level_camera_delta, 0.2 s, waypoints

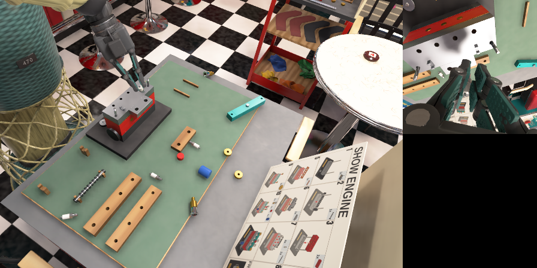R -129 524 561, 41 89 -21, 84 -29 45, 11. Base. Camera 724, 8 80 60, 100 -10 0

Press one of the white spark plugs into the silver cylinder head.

R475499543466474503489 B500500500
